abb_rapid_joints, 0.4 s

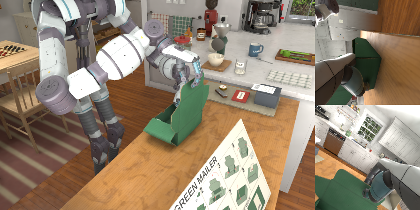R joints 65 43 -49 118 24 -89 58, 725 -172 280, 28 -5 -96, 95 -10 28, 14, tips 22 40 153, 30 75 154, 6 72 155. L joints 36 28 -42 104 51 -40 -77, 690 -37 36, 78 -18 -60, 17 98 -7, 3, tips 16 -48 150, 30 -71 152, 6 -72 154. Torso joints 552. Base. Camera 1046 -1023 725, -42 74 -52, 88 48 -2
T_ROB_R: MoveAbsJ [65.4,42.9,-49.3,118.2,24.4,-89.1,57.5], vmax, fine, tool0;
T_ROB_R: g_MoveTo 13.6;
T_ROB_R: Set_thumb [21.6,39.5,153.0];
T_ROB_R: Set_index [29.6,74.8,154.5];
T_ROB_R: Set_middle [5.8,72.3,154.6];
T_ROB_L: MoveAbsJ [36.1,27.5,-42.4,104.2,51.0,-40.2,-76.6], vmax, fine, tool0;
T_ROB_L: g_MoveTo 3.2;
T_ROB_L: Set_thumb [15.7,-48.0,150.1];
T_ROB_L: Set_index [30.3,-71.4,152.1];
T_ROB_L: Set_middle [6.2,-71.7,153.5];
Set_torso [552.0];
Set_base [0.0,0.0,0.0];

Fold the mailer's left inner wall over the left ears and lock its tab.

T_ROB_R: MoveAbsJ [65.0,42.9,-49.4,118.0,23.9,-88.6,57.6], vmax, fine, tool0;
T_ROB_R: g_MoveTo 0.4;
T_ROB_R: Set_thumb [21.7,45.7,153.1];
T_ROB_R: Set_index [29.5,67.1,154.6];
T_ROB_R: Set_middle [5.8,64.1,154.7];
T_ROB_L: MoveAbsJ [35.7,27.8,-42.8,103.6,51.3,-38.0,-78.7], vmax, fine, tool0;
T_ROB_L: g_MoveTo 0.2;
T_ROB_L: Set_thumb [23.9,-70.6,141.2];
T_ROB_L: Set_index [29.7,-60.4,147.9];
T_ROB_L: Set_middle [6.4,-62.5,149.5];
Set_base [-0.1,-0.1,0.0];
